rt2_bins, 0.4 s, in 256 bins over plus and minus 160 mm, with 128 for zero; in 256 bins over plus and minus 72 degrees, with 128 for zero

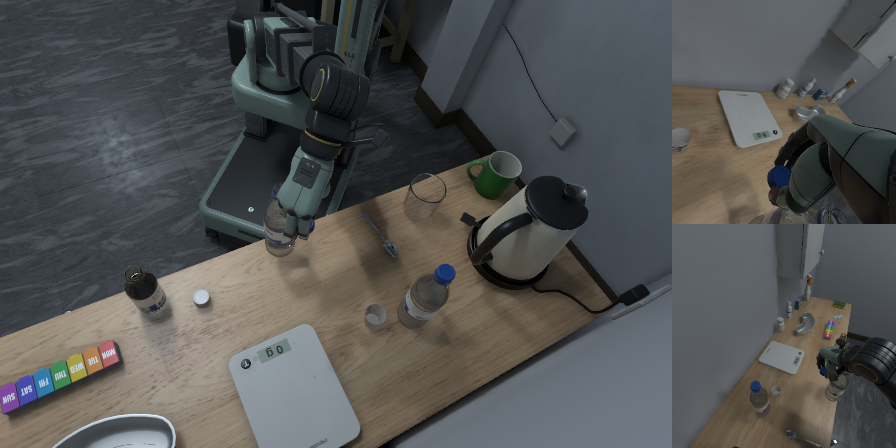R 609 268 185, 0 0 -100, 99 -13 0, 24, tips 15 26 124, 24 65 125, 7 65 125, -10 42 56. Camera 982 364 840, -51 -6 -86, -31 94 12

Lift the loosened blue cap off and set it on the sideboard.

0 138 145 50 128 128 122 231 128 128 128 128 128 128 128 128 128 128 128 128
